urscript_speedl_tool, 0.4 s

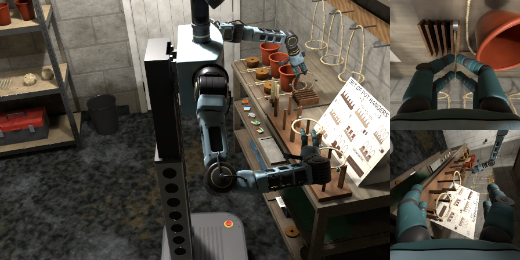R 326 920 1111, 2 39 92, 20 -91 37, 112, tips 19 -66 131, 19 66 131, -19 66 131, -19 -66 131. L 486 1036 1873, 34 94 6, -19 0 98, 0, tips 18 9 130, 19 -8 131, -19 -7 130, -19 8 130. Base. Camera 1931, -4 59 81, 100 7 0

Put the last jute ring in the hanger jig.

speedl(in_tool([0.000, 0.000, 0.000, 0.00, 0.00, 0.00]), a=5) # right
rq_move(0) # right
set_thumb([0.000, 0.000, 0.000]) # right
set_index([0.000, 0.000, 0.000]) # right
set_middle([0.000, 0.000, 0.000]) # right
set_ring([0.000, 0.000, 0.000]) # right
speedl(in_tool([-0.019, -0.026, -0.124, -0.12, -0.20, 0.26]), a=5) # left
rq_move(255) # left
set_thumb([0.000, 0.000, 0.000]) # left
set_index([0.000, 0.000, 0.000]) # left
set_middle([0.000, 0.000, 0.000]) # left
set_ring([0.000, 0.000, 0.000]) # left
set_base([0.000, 0.000, 0.000])
